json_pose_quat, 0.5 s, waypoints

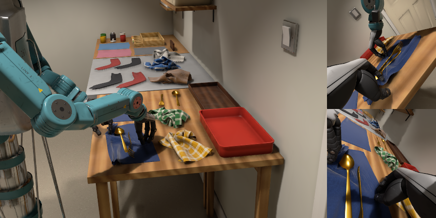R 488 -30 16, -5 5 -100, 71 71 0, 6, tips 15 36 125, 21 57 125, 4 57 125. L 347 61 27, 17 -4 -99, -96 24 -17, 14, tips 15 -27 124, 15 -67 125, 6 -44 74. Base. Camera 347 -1220 603, 17 92 -37, 98 -19 -3
{"right": {"position": [0.488, -0.030, 0.016], "rotation": [0.032, -0.381, -0.924, -0.014], "gripper": 0.006, "thumb": [0.015, 0.036, 0.125], "index": [0.021, 0.057, 0.125], "middle": [0.004, 0.057, 0.125]}, "left": {"position": [0.347, 0.061, 0.027], "rotation": [0.052, -0.614, 0.785, -0.068], "gripper": 0.014, "thumb": [0.015, -0.027, 0.124], "index": [0.015, -0.067, 0.125], "middle": [0.006, -0.044, 0.074]}, "base": [0.000, 0.000, 0.000]}

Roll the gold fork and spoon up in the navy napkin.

{"right": {"position": [0.487, -0.035, 0.036], "rotation": [0.025, -0.360, -0.933, -0.008], "gripper": 0.008, "thumb": [0.016, 0.036, 0.125], "middle": [0.004, 0.060, 0.126]}, "left": {"position": [0.347, 0.061, 0.057], "rotation": [0.044, -0.594, 0.801, -0.061], "gripper": 0.013, "thumb": [0.016, -0.027, 0.124], "middle": [0.006, -0.044, 0.073]}, "base": [0.000, 0.001, 0.000]}
